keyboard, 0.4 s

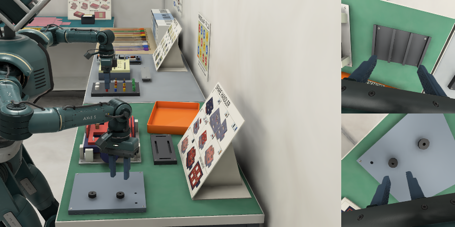R -144 691 1346, 0 100 1, -94 0 33, 34. L -272 624 2102, 2 100 0, -7 0 100, 86. Base. Camera 763, 1 34 94, 100 -2 0

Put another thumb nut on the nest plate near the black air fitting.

R> f15 s16 q4
